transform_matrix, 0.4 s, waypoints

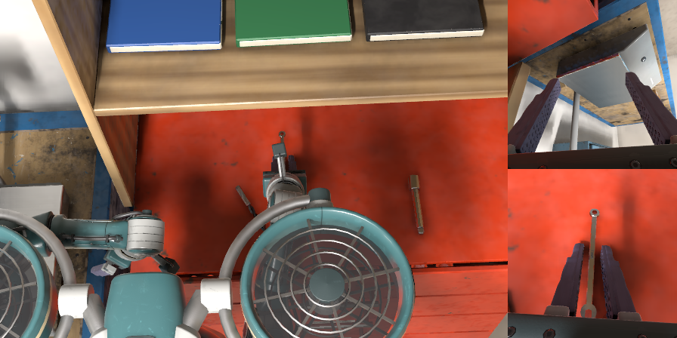R 532 -205 15, 77 0 -64, 0 -100 0, 20. L 331 128 70, 27 46 -85, -90 43 -5, 80. Camera -237 -190 1409, 48 3 -88, -3 -100 -5
right matrix: 0.644 -0.004 0.765 0.532 -0.001 -1.000 -0.004 -0.205 0.765 0.002 -0.644 0.015; gripper: 0.020
left matrix: -0.342 -0.900 0.270 0.331 -0.777 0.432 0.458 0.128 -0.529 -0.052 -0.847 0.070; gripper: 0.080

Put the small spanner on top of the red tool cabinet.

right matrix: 0.648 0.001 0.762 0.532 -0.002 -1.000 0.002 -0.205 0.762 -0.003 -0.648 0.015; gripper: 0.000
left matrix: -0.343 -0.900 0.270 0.331 -0.776 0.433 0.458 0.128 -0.529 -0.052 -0.847 0.071
